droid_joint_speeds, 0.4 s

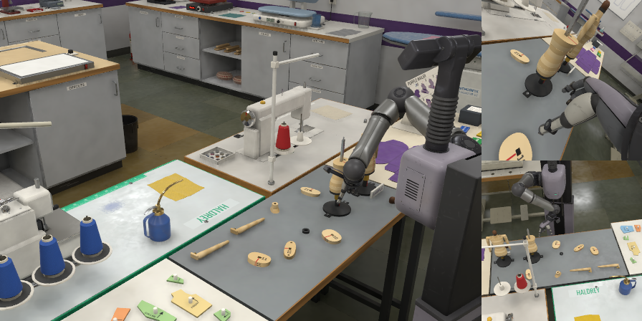R joints 114 9 53 124 76 88 7, 394 -25 901, 28 10 -96, 36 -93 1, 52, tips 13 -5 105, 12 84 105, 5 37 62, -9 34 56. Torso joints 779. Base. Camera -719 1153 1795, 75 -50 -43, -55 -83 0

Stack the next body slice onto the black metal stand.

[-0.49, -0.51, 0.04, -0.63, 0.23, 0.21, 0.67, 0.36, 0.000, 0.000, 0.000, 0.000, 0.000, 0.000, 0.000, 0.000, 0.000, 0.000, 0.000, 0.000, -0.001, 0.000, 0.000, 0.000]
